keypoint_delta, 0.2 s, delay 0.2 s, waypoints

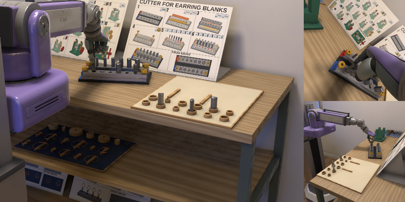R -215 544 1790, 0 100 0, 11 0 99, 0, tips 15 37 122, 16 62 122, 7 33 74, -8 28 67, -16 30 59. Base. Camera 626, 0 37 93, 100 -1 0

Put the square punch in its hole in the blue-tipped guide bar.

R501504501499499499499499499t501508497i501493499m500500500r500500500l501500501 B500500500
